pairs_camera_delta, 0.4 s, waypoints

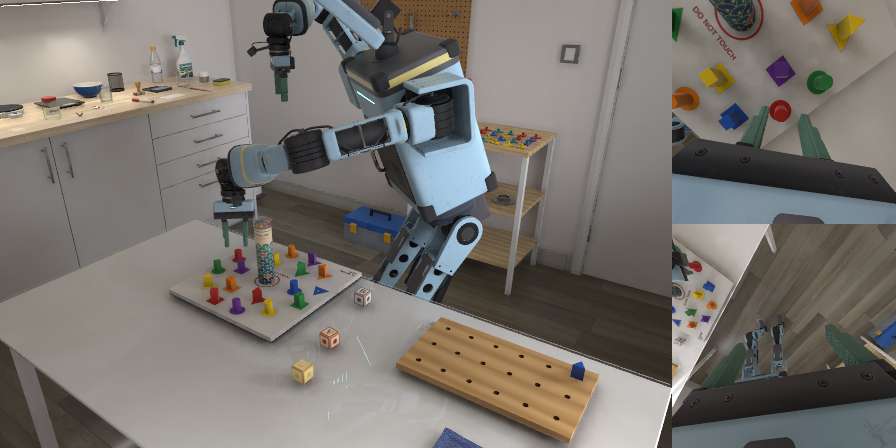R -175 -416 1760, 1 91 41, -24 -40 88, 110. L -287 53 1584, 3 98 19, -100 4 -5, 42. Base. Camera 778, -1 -91 -42

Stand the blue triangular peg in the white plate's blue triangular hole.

R: position x=+0 y=+0 z=+0 rotation rx=+0.0 ry=+0.0 rz=+0.0 | L: position x=-33 y=-57 z=-60 rotation rx=+0.8 ry=+0.3 rz=-0.4 | base forward=+0 left=+0 turn_left=+0.0
